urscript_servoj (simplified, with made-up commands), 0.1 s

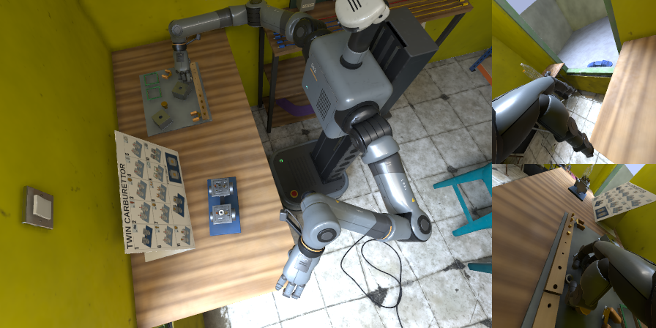R joints 32 70 -27 72 110 -80 -76, 559 -445 23, 0 0 -100, 28 96 0, 12, tips 17 26 107, 26 66 109, 6 44 75, -13 41 66. L joints -15 71 34 130 51 -103 65, 423 509 239, 1 0 -100, -64 -77 0, 96, tips 17 13 122, 29 -106 123, 6 -107 125, -18 -107 121. Torso joints 605. Base. Camera 523 502 1064, -8 -38 -92, -96 29 -3
right: servoj([0.5619, 1.2180, -0.4635, 1.2537, 1.9222, -1.3911, -1.3292])
right: rq_move(222)
right: set_thumb([0.017, 0.026, 0.107])
right: set_index([0.026, 0.066, 0.109])
right: set_middle([0.006, 0.044, 0.075])
right: set_ring([-0.013, 0.041, 0.066])
left: servoj([-0.2581, 1.2396, 0.6001, 2.2660, 0.8882, -1.8026, 1.1275])
left: rq_move(0)
left: set_thumb([0.017, 0.013, 0.122])
left: set_index([0.029, -0.106, 0.123])
left: set_middle([0.006, -0.107, 0.125])
left: set_ring([-0.018, -0.107, 0.121])
set_torso([0.605])
set_base([0.000, 0.000, 0.0000])

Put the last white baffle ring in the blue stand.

right: servoj([0.5641, 1.2009, -0.4703, 1.2380, 1.9134, -1.3901, -1.3458])
right: rq_move(221)
right: set_index([0.026, 0.067, 0.109])
right: set_middle([0.006, 0.044, 0.074])
